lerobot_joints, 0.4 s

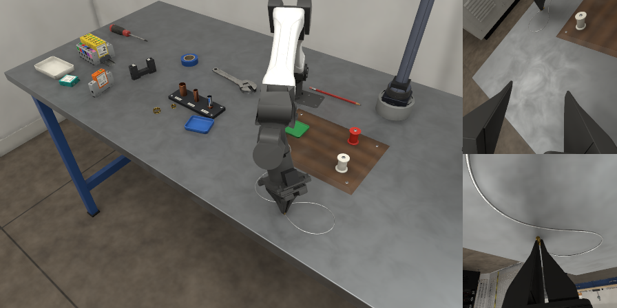R joints 19 34 87 35 72 -33, 499 -115 14, 27 42 -87, -83 55 1, 4. L joints -19 -51 150 49 45 94, 256 208 153, 58 -54 -60, -81 -33 -49, 75. Camera 1029 119 731, -60 -41 -68, -53 85 -6
{"right_j1.pos": 19.2, "right_j2.pos": 33.9, "right_j3.pos": 86.8, "right_j4.pos": 34.8, "right_j5.pos": 72.0, "right_j6.pos": -33.0, "right_grip.pos": 5, "left_j1.pos": -19.1, "left_j2.pos": -50.9, "left_j3.pos": 150.4, "left_j4.pos": 48.7, "left_j5.pos": 45.1, "left_j6.pos": 93.6, "left_grip.pos": 100}

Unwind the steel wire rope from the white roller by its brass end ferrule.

{"right_j1.pos": 19.7, "right_j2.pos": 33.9, "right_j3.pos": 86.7, "right_j4.pos": 35.9, "right_j5.pos": 71.2, "right_j6.pos": -32.7, "right_grip.pos": 34, "left_j1.pos": -19.1, "left_j2.pos": -50.9, "left_j3.pos": 150.4, "left_j4.pos": 48.7, "left_j5.pos": 45.1, "left_j6.pos": 93.6, "left_grip.pos": 100}
